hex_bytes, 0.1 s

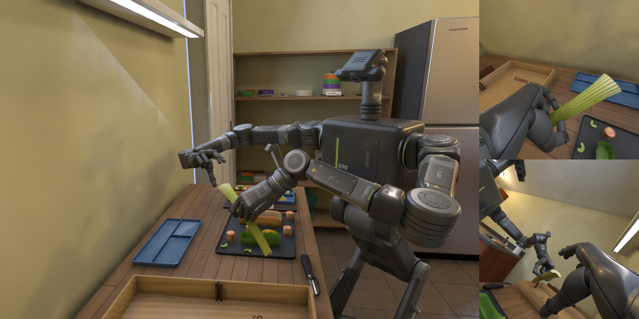R -84 313 1003, 48 50 -72, 28 -87 -42, 96, tips 15 -12 123, 23 106 124, 6 106 125, -10 41 67, -21 38 64. L 5 379 794, -29 85 44, 84 0 55, 11, tips 17 -28 107, 18 -64 108, 6 -45 63, -10 -42 56, -22 -42 51. Base. Camera 1404, 0 26 97, 100 2 0

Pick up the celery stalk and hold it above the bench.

7FB7F781480080080000080382480C8027B180E7FF7DA8008008008008028007D47FB7FB811800800800FFF800800800800800800800800800800800800800800800800800800
